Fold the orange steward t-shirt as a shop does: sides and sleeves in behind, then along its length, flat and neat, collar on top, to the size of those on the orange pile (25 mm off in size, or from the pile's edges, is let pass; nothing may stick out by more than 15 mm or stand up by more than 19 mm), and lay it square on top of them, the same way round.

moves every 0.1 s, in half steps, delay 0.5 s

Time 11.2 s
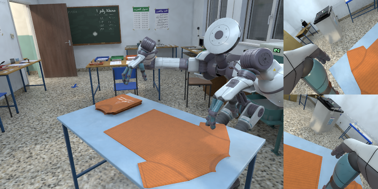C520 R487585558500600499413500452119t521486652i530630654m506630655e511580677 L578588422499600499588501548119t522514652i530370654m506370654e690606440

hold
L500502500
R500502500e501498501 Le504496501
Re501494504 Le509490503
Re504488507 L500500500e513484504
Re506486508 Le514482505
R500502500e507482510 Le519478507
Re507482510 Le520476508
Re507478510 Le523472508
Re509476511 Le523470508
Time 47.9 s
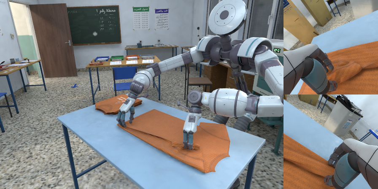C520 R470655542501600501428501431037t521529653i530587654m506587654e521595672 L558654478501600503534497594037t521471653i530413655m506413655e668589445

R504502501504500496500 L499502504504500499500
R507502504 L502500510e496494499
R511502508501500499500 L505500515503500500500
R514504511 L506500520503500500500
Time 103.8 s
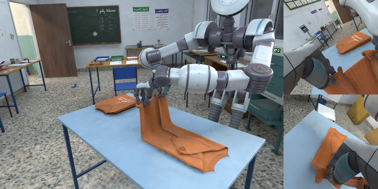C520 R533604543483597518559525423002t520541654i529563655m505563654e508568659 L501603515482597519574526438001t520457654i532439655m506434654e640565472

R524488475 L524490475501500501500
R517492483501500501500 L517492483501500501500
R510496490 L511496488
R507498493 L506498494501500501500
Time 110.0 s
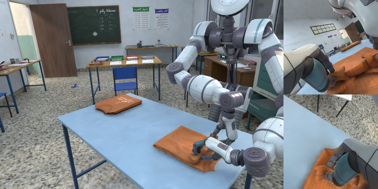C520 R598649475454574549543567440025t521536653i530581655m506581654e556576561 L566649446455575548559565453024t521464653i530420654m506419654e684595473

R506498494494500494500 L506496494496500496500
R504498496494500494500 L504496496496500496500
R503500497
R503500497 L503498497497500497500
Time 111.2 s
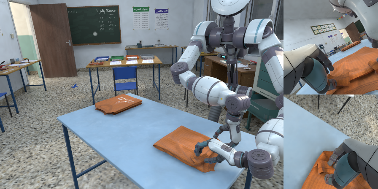C520 R600649473452572550542569441029t522533653i530582654m506582654e560576557 L568649443456577547560564452028t521466653i530418654m506418654e685594473

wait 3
R500500500499500499500t500496500i500505500m500505500 L499500501499500499500t500504500i500496500m500496500
R497500500497500497500t500492500i500508500m500508500 L500500503497500497500t500508500i500493500m500492500
R493498502493500493500t500489500i500511500m500511500 L500498506491500495500t500511500i500490500m500489500
R490498502488500486500t500489500i500511500m500511500 L502498510489500492500t500511500i500489500m500489500
R486498503483500481500t500489500i500511500m500511500 L500496514483500486500t500511500i500489500m500489500
R483500506478500476500t500490500i500509500m500509500 L500498520480500481500t500511500i500490500m500490500e536474482
R480500506475502474500 L499496518476500479500e536466479
R482500505474502472500 L498496520476500479500e531466480
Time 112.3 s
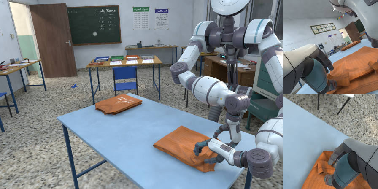C520 R600649473453573549542568440040t521528653i530588655m506589654e559576559 L568649444457578546561562451038t521471653i530413654m506412654e686593473

R483502506474502472500e449532573 L498498520476500479500e522468483
R485500507474500472500e453532574 L498498517477500478500e515466481
R485500507473500474500 L493498516477500478500
R485504507473500474500 L493500516478500476500
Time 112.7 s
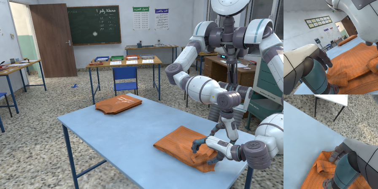C520 R597649473464585539551553432066t521515653i530601655m506602654e549581569 L569649446465587535567549444065t521485653i530399654m506399654e693589469

R486508509473500476500 L490502516477500475500
R486508509474500478500 L492502514478500474500
R489508509474500481500 L490506513480500475500
R489508509474500481500 L490506513481500476500
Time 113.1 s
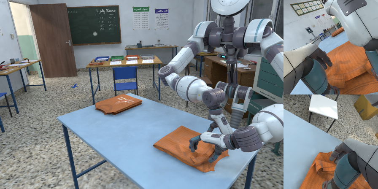C520 R595649473481596523558529424069t521513653i530602655m506603654e540587583 L569649449479596519573528438069t521487653i530398654m506397654e696582466

R493508507478500482500 L492506511484502479500
R494508506484500488500 L496504507487500485500e476480493
R499506501490500493500 L499504504493500490500e486484495
R500504500494500494500 L500500500494500494500
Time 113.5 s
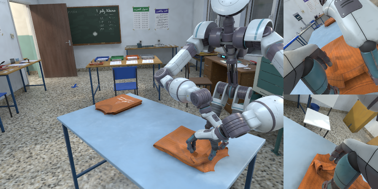C520 R592650474498600502561503421069t521513653i530602655m506603654e536595598 L568650451498600502576503435070t521487653i530398654m506397654e692577463

R504504499 L503504500
R506500494 L504498493
R511500488 L510498487
R517502486 L517502483
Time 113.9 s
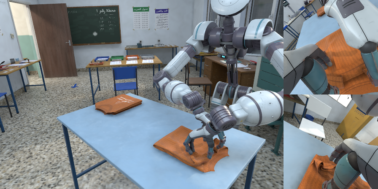C520 R592651474507599491560488421069t521513653i530602655m506603654e535600606 L567651452509599492576488436070t521487653i530398654m506397654e687573462

R521502481499500499500 L518502481499500499500
R519500480 L518500478
R519500480 L517500480
R519500483 L518500478
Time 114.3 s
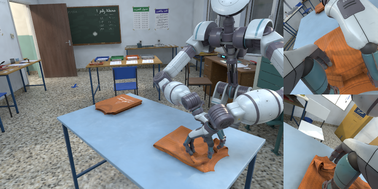C520 R593652473509599489560486421069t521513653i530602655m506603654e536601606 L568651451511599491575486436070t521487653i530398654m506397654e687572461

R521502481497500500500 L518502481
R521502481 L518500478
R519502483e510496481 L518502481
R519500483e509494479 L518500478
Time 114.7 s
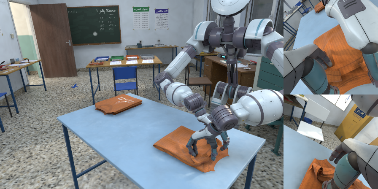C520 R596652470510599488560485421069t521513653i530602655m506603654e539602602 L571651448511599490575485436070t521487653i530398654m506397654e689572461

R519498480 L518502478499500499500
R519500480 L518502478
R518502481 L518502481
R519500483 L518500481
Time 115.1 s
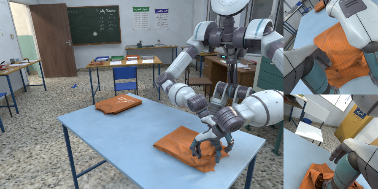C520 R601652466510599487560484422069t521513653i530602655m506603654e542603599 L575651443511599490575485436070t521487653i530398654m506397654e692572461

R515500487 L514500486
R508500491 L508500489
R504500496
hold
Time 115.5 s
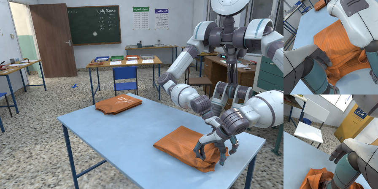C520 R604652462510599488560484422069t521513653i530602655m506603654e544602594 L578652439512599490575485436070t521487653i530398654m506397654e693571461

hold
R500500500
hold
hold
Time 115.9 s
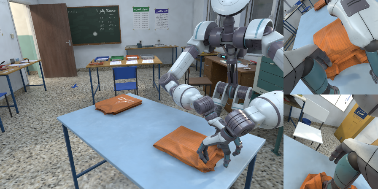C520 R607652460510599487560484422069t521513653i530602655m506603654e546602592 L581652436512599490575484436070t521487653i530398654m506397654e694571461

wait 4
R500496500 L500498500
R500490503501500501500
R500480506503500503500 L501494499
R500472511506500503500 L501492499
R499466518506500503500 L501488499
R493462527507500504500 L501486501501500499500
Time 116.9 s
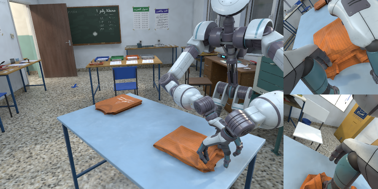C520 R607652460510599487560484422069t521513653i530602655m506603654e546602592 L581652437512599490575484436070t521487653i530398654m506397654e694571461

R481468537 L503484500
R468472547504500504500 L501484501e503486494
R460482562503498503500 L501488504
R453480569504498501500 L500488508
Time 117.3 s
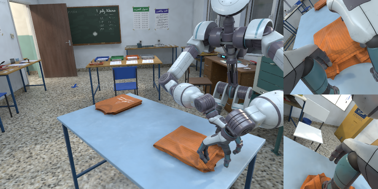C520 R607647462508599490560487421069t521513653i530602655m506603654e544600592 L581650436512599490575484436070t521487653i530398654m506397654e695570461

R446484576504498501500e449482567 L496492518
R442486580506498503500 L492494531499500499500
R438492585 L488496544
R438494585504500501500 L487496551
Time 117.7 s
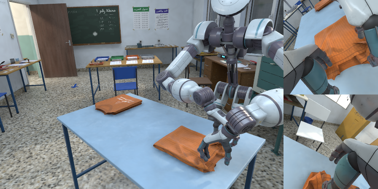C520 R603642470505600493561491421069t521513653i530602655m506603654e537597599 L581648437512599490575484436070t521487653i530398654m506397654e695568460

R439496580506500503500 L491500553
R442498575506498503500 L498500551
R439500569507498504500 L508504552
R438502565507498504500 L514508555501500499500
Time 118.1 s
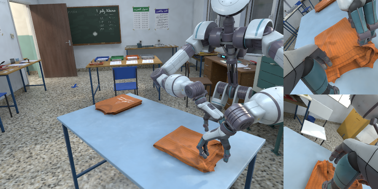C520 R592639485503600495562494422069t521513653i530602655m506603654e527594613 L580646441513599489575483436070t521487653i530398654m506397654e696568460

R435502562507498504500e473472560 L517512552
R433508561507498504500e474472559 L516514544
R432510557507500504500e478474557 L512514531
R436510552507500504500 L506518520
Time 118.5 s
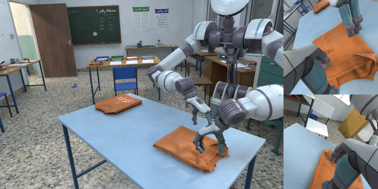C520 R580638501502600497562497422069t521513653i530602655m506603654e521592629 L579646451513599489575483436070t521487653i530398654m506397654e699569460

R440508545506500503500 L503518508500500500500
R447510538506498503500 L503520506e500500500
R460510528 L503516503
R471506519 L501512501
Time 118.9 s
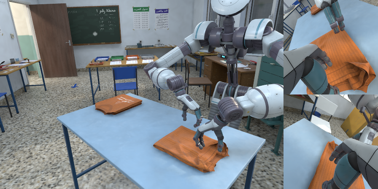C520 R567639514498600501563502422069t521513653i530602655m506603654e516586641 L582648461513599489575483436070t521487653i530398654m506397654e703570461

R483506512501500501500
R490502507 L500504500
R494500503 L503502497
L504504496
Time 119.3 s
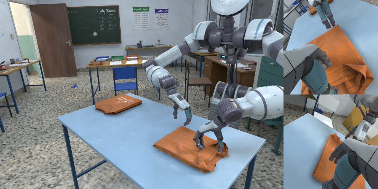C520 R555641523496600505563506423069t521513653i530602655m506603654e514583649 L583652463514598489575483436070t521487653i530398654m506397654e703570461

L508502491
L512504487
L517504483
L518504481
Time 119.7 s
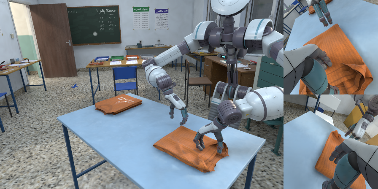C520 R552642525496600505563507423069t521513653i530602655m506603654e514583651 L583653463513599489575483436070t521487653i530398654m506397654e703571461

L518502481
L517502483
L515504484
L517502483
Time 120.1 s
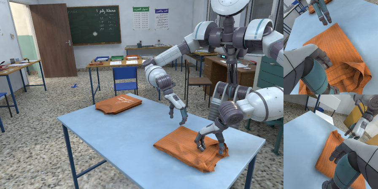C520 R552642525496600505563507423069t521513653i530602655m506603654e514583651 L585654461513599489575483436070t521487653i530398654m506397654e704571461

L517502483
L518500481
L517502483
L518500481
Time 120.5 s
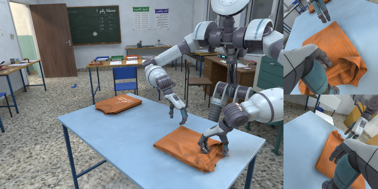C520 R552642525496600505563507423069t521513653i530602655m506603654e514583651 L589654458513599489575483436070t521487653i530398654m506397654e707570461

L517502483
L517500483
L518502484
L517500483
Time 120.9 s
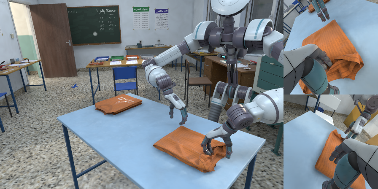C520 R552642525496600505563507423069t521513653i530602655m506603654e514583651 L592655454513599489575483436070t521487653i530398654m506397654e709570461

L517502483e510490498
L515500484
L512500487
L507500493
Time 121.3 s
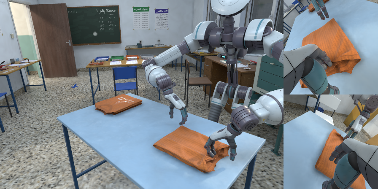C520 R552642525496600505563507423069t521513653i530602655m506603654e514583651 L595655451513599489575483436070t521487653i530397654m506397654e712569462

hold
hold
hold
hold
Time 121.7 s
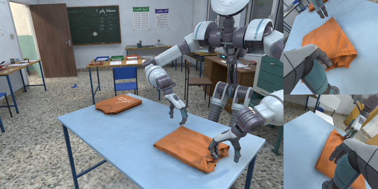C520 R552642525496600505563507423069t521513653i530602655m506603654e514583651 L599655447513599489575483436070t521487653i530397654m506397654e713568461

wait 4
L501498499
L503496497
L504490493
L504484490
L504480490
L503478491
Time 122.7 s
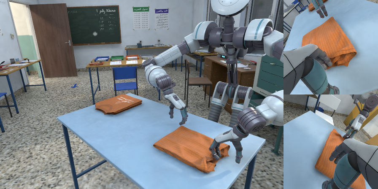C520 R552642525496600505563507423069t521513653i530602655m506603654e514583651 L599655447514598489575483436070t521487653i530397654m506397654e714568461

L496478496
L487480502
L475484512
L462488519
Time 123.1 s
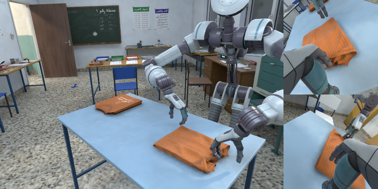C520 R552642525496600505563507423069t521513653i530602655m506603654e514583651 L600653445513599489575483436070t521487653i530397654m506397654e714567461

L457492525
L455498526
L458504529e467504496
L458510529
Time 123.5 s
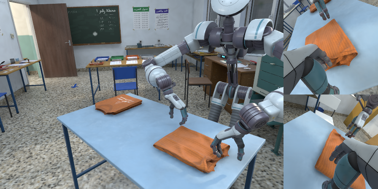C520 R552642525496600505563507423069t521513653i530602655m506603654e514583651 L599648445513599489575483436070t521487653i530397654m506397654e713566461

L469514523
R500500500 L480518515
L493522507
L499522501
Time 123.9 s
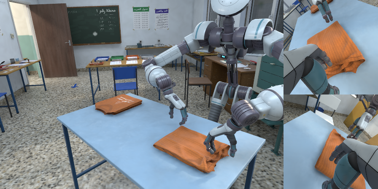C520 R552642525496600505563507423069t521513653i530602655m506603654e514583651 L590647450514598489575483436070t521487653i530397654m506397654e707567460

L501520499
L501516499
L501512499
hold
